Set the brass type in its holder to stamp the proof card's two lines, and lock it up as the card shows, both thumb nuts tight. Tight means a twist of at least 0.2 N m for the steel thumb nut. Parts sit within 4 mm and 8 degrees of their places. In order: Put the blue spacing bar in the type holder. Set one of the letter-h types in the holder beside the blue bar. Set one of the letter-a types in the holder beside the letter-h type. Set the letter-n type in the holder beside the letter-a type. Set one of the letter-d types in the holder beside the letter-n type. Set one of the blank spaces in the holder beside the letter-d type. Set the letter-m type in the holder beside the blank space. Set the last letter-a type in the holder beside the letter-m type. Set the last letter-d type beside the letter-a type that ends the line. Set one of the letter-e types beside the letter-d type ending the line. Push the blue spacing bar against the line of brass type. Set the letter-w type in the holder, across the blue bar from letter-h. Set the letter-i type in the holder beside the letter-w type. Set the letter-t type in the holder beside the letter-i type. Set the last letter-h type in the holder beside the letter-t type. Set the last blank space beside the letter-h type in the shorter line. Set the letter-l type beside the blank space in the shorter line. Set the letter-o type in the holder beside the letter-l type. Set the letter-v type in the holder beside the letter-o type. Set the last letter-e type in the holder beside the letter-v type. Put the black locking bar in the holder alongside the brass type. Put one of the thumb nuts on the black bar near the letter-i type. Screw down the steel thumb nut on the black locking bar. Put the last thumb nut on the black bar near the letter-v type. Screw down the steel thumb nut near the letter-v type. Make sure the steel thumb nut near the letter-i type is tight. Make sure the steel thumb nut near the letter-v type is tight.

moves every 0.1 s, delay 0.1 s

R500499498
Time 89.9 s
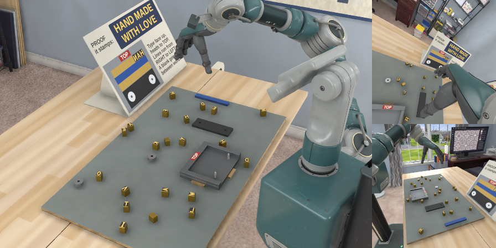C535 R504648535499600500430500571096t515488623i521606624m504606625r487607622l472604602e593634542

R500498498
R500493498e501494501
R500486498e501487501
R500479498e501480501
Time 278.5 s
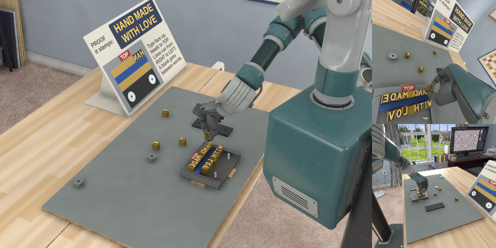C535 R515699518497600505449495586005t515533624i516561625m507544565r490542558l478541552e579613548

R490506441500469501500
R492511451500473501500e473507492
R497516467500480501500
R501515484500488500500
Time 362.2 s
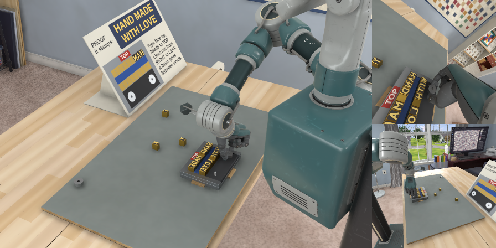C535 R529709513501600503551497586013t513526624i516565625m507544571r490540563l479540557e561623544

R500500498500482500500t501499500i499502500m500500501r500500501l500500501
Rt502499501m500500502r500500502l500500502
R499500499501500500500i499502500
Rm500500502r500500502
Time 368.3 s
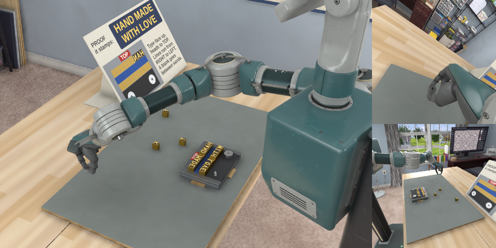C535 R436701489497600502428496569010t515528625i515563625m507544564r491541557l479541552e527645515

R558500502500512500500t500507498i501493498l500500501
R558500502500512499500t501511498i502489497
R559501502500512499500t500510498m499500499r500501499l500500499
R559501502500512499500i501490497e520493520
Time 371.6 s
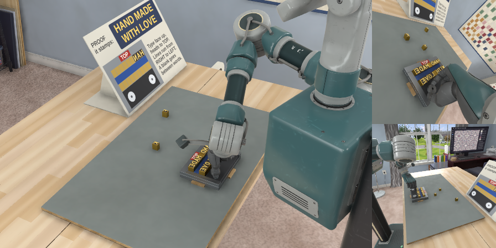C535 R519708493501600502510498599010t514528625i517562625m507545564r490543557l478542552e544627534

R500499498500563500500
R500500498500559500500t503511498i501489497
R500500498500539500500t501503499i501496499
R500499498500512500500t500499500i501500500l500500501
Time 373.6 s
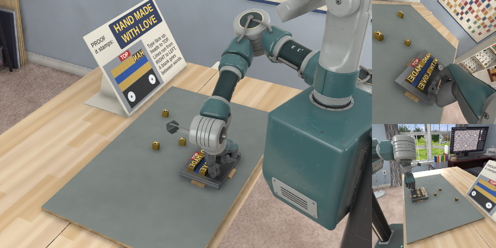C535 R519708493498600497551503586009t512529624i516564625m506543570r490540562l479539556e545627534

R500499498500538500500t501503499i500496499m500500501r500500501l500499501
R500499498500512500500t500499500i500501500m500500502
R500500498500479500500t500499500i500501500l500500502
R499500498500453500500t500498500i500501500r500500501l500500501
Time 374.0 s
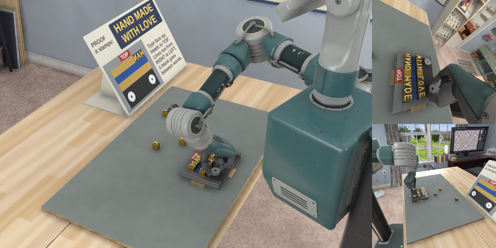C535 R519708493497600498588503547011t512528624i516565625m506543570r490540562l479539556e547632536

R499499499500440500500t499498500i500502500e495481495
R500499499500438500500t499498500
R500499499500439500500
R500500499500443500500t503503500i499497500m500500504r500500504l500500503
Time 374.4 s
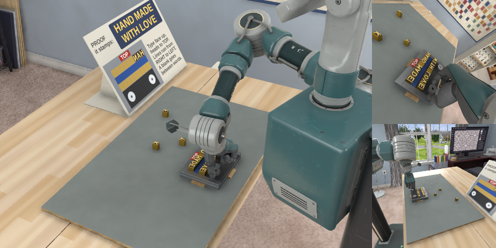C535 R519708493499600496533504594014t512526624i516567625m506543571r490540562l479539557e545626535

R500500499500463500500t503505500i499496500
R500500498500484500500i500495500
Rt501500500i500499500
R499500499500504500500t501505499i501494498m500500499r500500499l500501499
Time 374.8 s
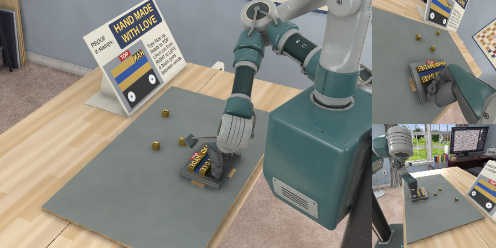C535 R519708493501600496479504598011t515527624i515565626m506543574r490540566l479539559e549620536

R500500499500525500500t501511497i501489496m500500497r500500497l501500497e493508497
R500500499501547500500t502515496i502486496
R500499498501559500500i502488496m500500497r500500497l501501497
R500499498501562500500m500500497r500500497l501500497
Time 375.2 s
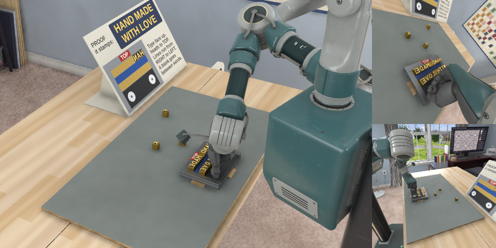C535 R519708493500600496511504599010t514528624i515563625m506543572r491540564l479539557e546624535

R501500499500563500500i502487496m500500497e502519502
R501500498500559500500t502510498i501490497l500500499
R500499498500538500500t501503499i500497499m500500501r500500501l500500501
R500499499500512500500t500499500i500501500m500500502
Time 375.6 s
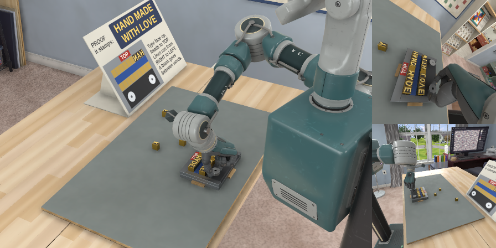C535 R519708493497600498582503557009t514529624i516564625m506544569r491540561l479539555e546632536

R500499499500479500500t500498500i500501500
R499499499500454500500t500498500i500501500
R499499498500440500500t500498500i500502500
R500499499500438500500i500502500e500479498
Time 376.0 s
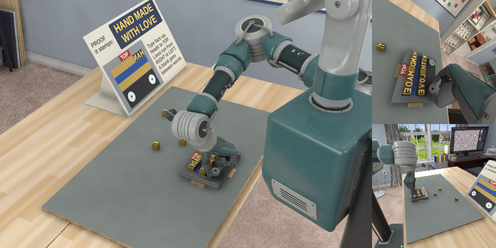C535 R519708493497600497571504571012t514527624i516566625m507543571r491540562l479539556e546631535

R500500499500438500500
R500500499500443500500t501503500i499498500m500500503r499500504l500500504
R500500498500463499500t501505500i499496500
R500499498500485500500
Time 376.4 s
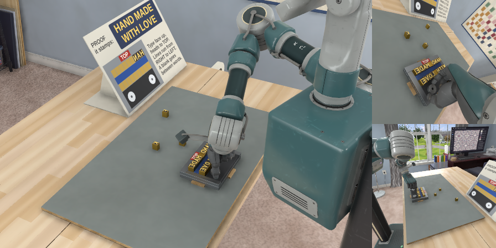C535 R519708493500600496492504600014t514526624i516567625m507543571r491540563l479539556e548622536

R499500499501497500500t500499500i500495500
R500500499500504500500t501503499i501496499
R500500499500524500500t501509498i502491497m500500498r500500498l500500498
R501500499500547500500t501516496i502487496m500500497r500500497
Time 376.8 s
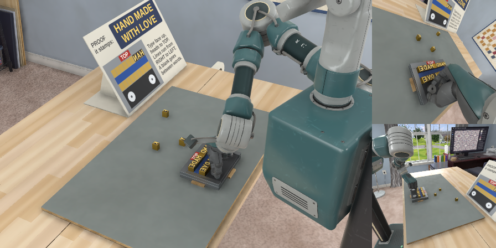C535 R519708493501600497480504598012t515526624i515564626m507543574r490540566l479539560e549620536

R500500498501560500500t501514497i501489497l501500497e489522495
R500500498501562500500t503515496i501488496m500500497r500500497l501501497
R500500498501562500500t504514496m500500497r500500497
R501500498500558500500t503510497i501490497m500500498r500500498l500500499
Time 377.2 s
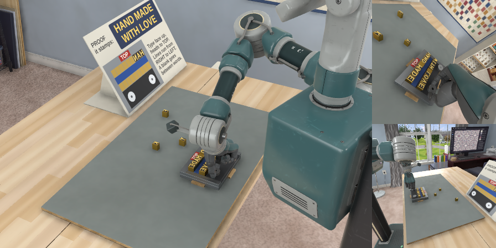C535 R519708493498600497552503586009t513529624i515563625m507544571r490540563l479539557e545629535

R500500498500538500500t501503499i501496499m500500501r500500501l500499501
R500500499500512500500t499499500i500500501m500500502r500500502
R500499498500478500500t499498500i500501500
R500499499500453500500t500498500i500501500
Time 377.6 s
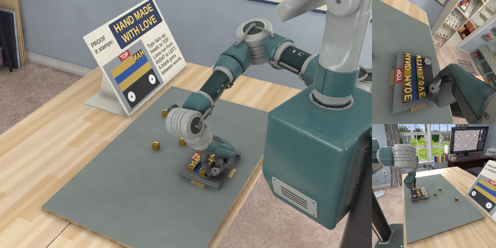C535 R519708493497600498589503546010t513529624i515565625m507544570r490540563l479539556e547634537

R499499499500440500500t500497500i500502499e494481494
R499500499500442500500t500497500i500502499
R500499498500462500500t500498500
R501499498500485500500t501499500i500502500m500500502r500500501l500500502
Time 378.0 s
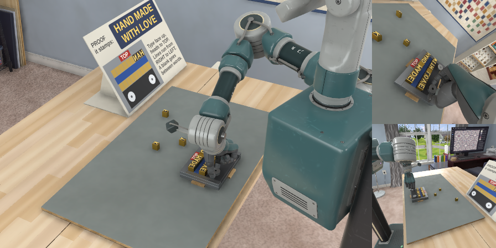C535 R519708493499600497535503594015t512525624i515567625m507544571r490540563l479539557e545627535

Rt502500500r500500502
Rm499500502
Rm499500502r500500502l500500501
R500500499
